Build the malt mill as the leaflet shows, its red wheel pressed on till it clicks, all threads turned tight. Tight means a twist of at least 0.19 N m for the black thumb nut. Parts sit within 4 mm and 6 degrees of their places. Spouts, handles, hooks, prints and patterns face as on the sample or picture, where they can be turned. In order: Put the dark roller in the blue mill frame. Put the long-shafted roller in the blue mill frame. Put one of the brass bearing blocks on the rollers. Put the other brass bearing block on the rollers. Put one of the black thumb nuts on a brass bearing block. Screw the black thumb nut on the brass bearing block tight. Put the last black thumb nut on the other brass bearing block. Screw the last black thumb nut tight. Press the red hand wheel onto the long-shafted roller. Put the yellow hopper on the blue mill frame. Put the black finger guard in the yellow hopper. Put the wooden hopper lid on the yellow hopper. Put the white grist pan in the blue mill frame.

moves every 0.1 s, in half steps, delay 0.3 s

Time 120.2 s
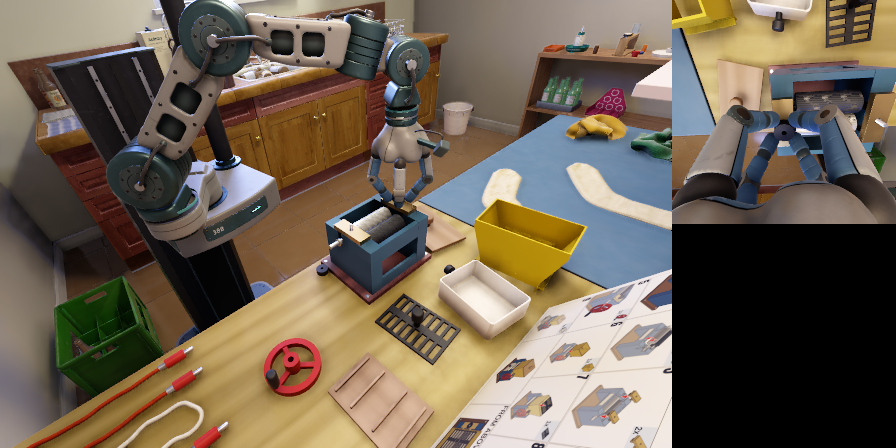C536 R528592395500600500404500529024t500480658i521500658m500522658r478500657e458511386

R500500500500616500500t500520489i470500481m500469482r529500482e500500500
R500498502500616500500i471500482
R500498502498614500500r527500484
R502498500498614500500m500471483e500504502
R502498500500614500500
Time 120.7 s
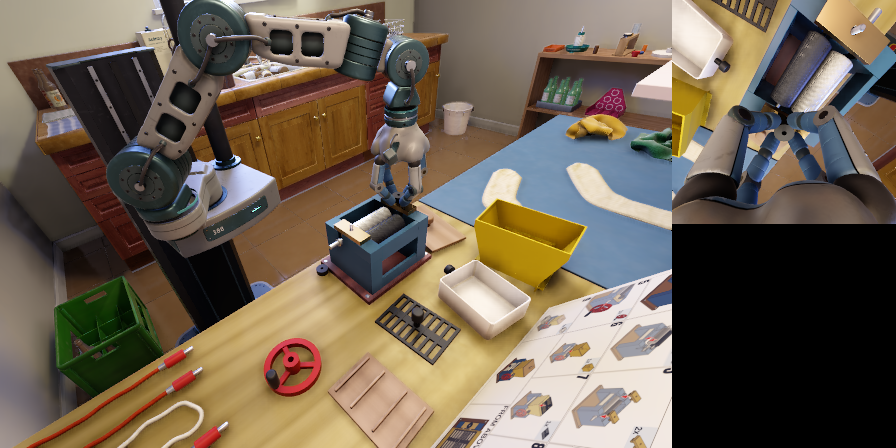C536 R527592395500600500476500597020t500482656i519500657m500520657r480500656e458510386

R502498500500614498500
R502498500500616500500
R502498500500616500500
R502498500500614500500
R502496498500614500500e502504498
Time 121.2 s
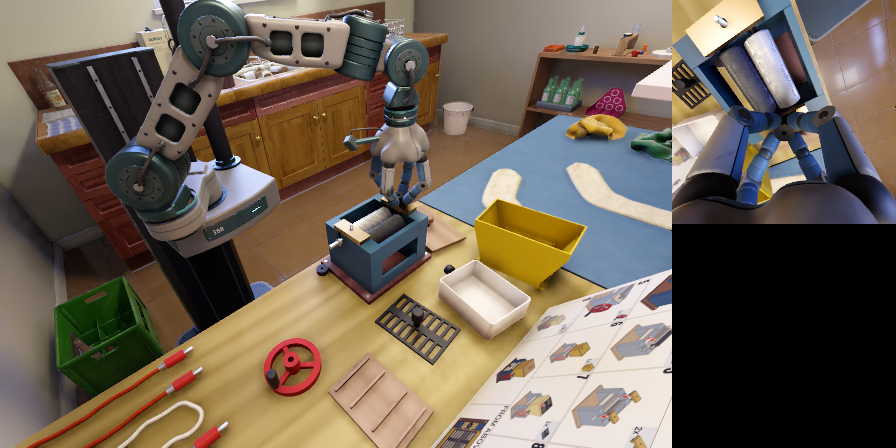C536 R527592395500600499571501570020t500481657i519500657m500520657r480500656e458510386

R502498498500614500500
R502498498500616500500
R502496498500616500500
R502496498498616500500
R502498498498614500500e498502500
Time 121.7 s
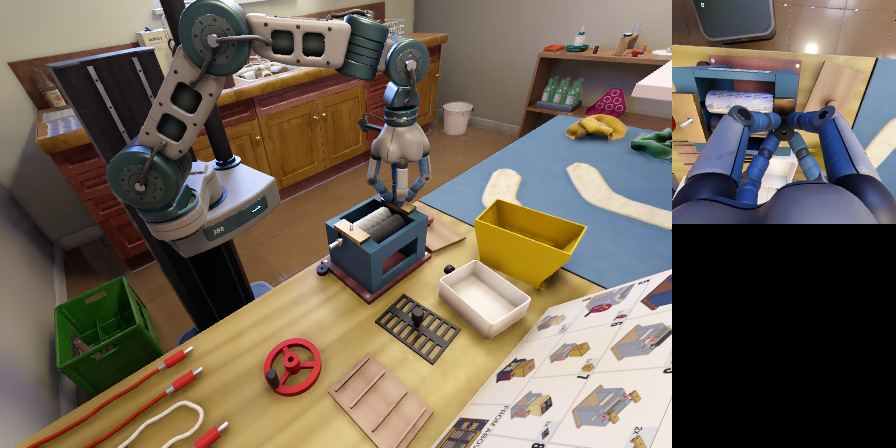C536 R527592395499600500597501474020t500481657i519500657m500520657r480500656e458510386

R502498498500614500500
R500496496500616498500
R500496498500616500500
R500496498500616500500
R500496498500614500500e498500498
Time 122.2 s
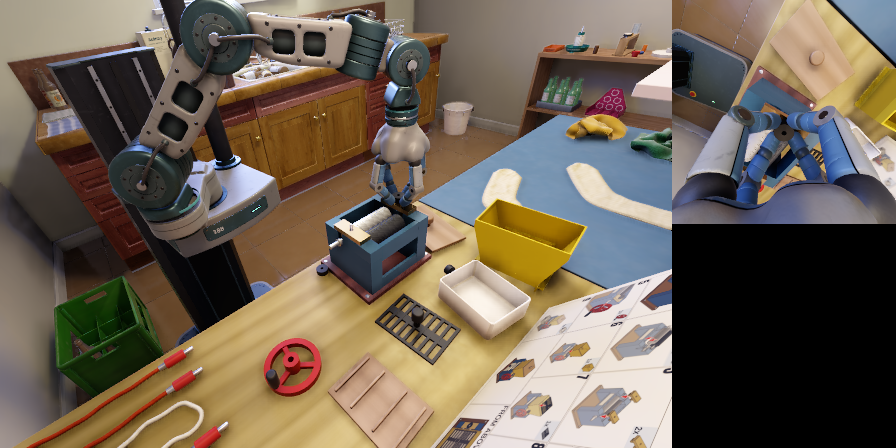C536 R528592395499600500516500401020t500481657i519500657m500520657r480500657e458509386

R500496498500614500500
R500496498500614500500
R498496498500614500500
R498496498500590500500
R498496500500546500500e496504498
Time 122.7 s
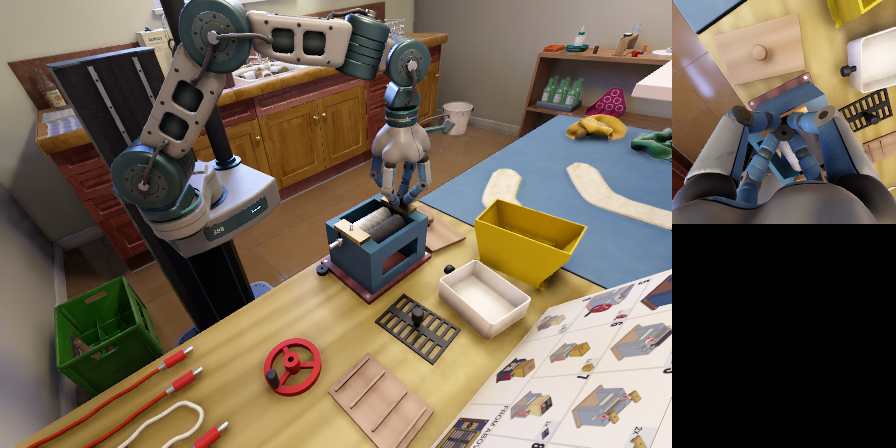C536 R528592395499600501423500436020t500481657i519500657m500520657r480500657e459509386

hold
hold
hold
R498496500500496500500t500509496i485500493m500485493r514500493
R498496500500492500500t500499500i499500500m500499500r499500500
